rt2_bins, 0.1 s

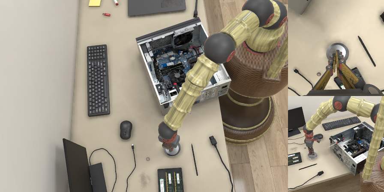R 397 568 39, 0 0 -100, -97 24 0, 0. Camera 274 943 1541, 19 -38 -90, -97 -21 -12

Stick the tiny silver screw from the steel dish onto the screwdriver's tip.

0 128 128 130 128 128 128 255
